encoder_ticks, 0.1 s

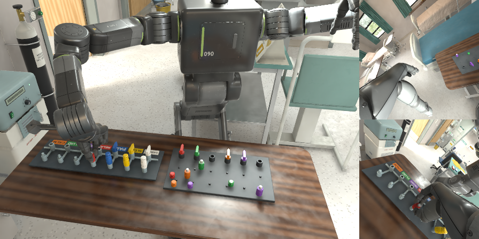R joints 101 53 -114 70 -70 112 16, 419 -436 922, 0 -1 -100, -100 1 0, 7, tips 15 35 124, 24 57 125, 6 57 125, -10 42 57, -22 42 51. L joints 120 65 -65 121 95 -107 56, 354 268 1226, 0 0 -100, -100 0 0, 96, tips 15 12 123, 21 -106 124, 4 -106 125, -13 -107 122, -28 -104 102. Torso joints 285. Base. Camera 1052 -239 1476, -82 8 -57, 9 100 0
3197,2652,756,2841,1253,3324,2227,7,15,35,124,24,57,125,6,57,125,-10,42,57,-22,42,51,3414,2784,1314,3422,3131,836,2685,96,15,12,123,21,-106,124,4,-106,125,-13,-107,122,-28,-104,102,285,0,0,2048

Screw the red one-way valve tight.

3181,2692,775,2773,1404,3268,2485,0,16,49,119,22,50,123,6,50,122,-11,42,56,-22,42,51,3415,2784,1314,3421,3131,835,2684,96,15,12,123,21,-106,124,4,-106,125,-13,-107,122,-28,-104,102,285,0,0,2048
